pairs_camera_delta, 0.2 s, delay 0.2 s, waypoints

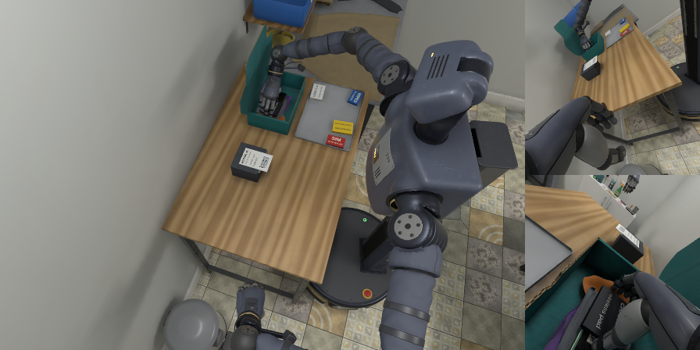R 45 -296 1480, -2 56 83, -32 78 -54, 85, tips 15 -5 125, 21 95 125, 4 95 126, -12 96 122, -27 89 109. L -14 378 989, 1 46 89, -8 89 -46, 38, tips 15 -20 125, 21 -73 125, 4 -73 126, -13 -73 121, -28 -76 109. Base. Camera 1217, -1 -46 -89

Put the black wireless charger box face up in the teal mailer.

R: position x=-1 y=-3 z=-4 rotation rx=-0.1 ry=+0.0 rz=+0.0 grip=+1 thumb thumb_x=+0 thumb_y=-1 thumb_z=+0 index index_x=+0 index_y=+0 index_z=+0 ring ring_x=+0 ring_y=+0 ring_z=+0 little little_x=+0 little_y=+2 little_z=-1 | L: position x=+0 y=+0 z=+0 rotation rx=+0.0 ry=+0.2 rz=+0.4 grip=+1 index index_x=+0 index_y=+0 index_z=+0 middle middle_x=+0 middle_y=+0 middle_z=+0 ring ring_x=+0 ring_y=+0 ring_z=+0 little little_x=+0 little_y=+0 little_z=+0 | base forward=+0 left=+0 turn_left=+0.0
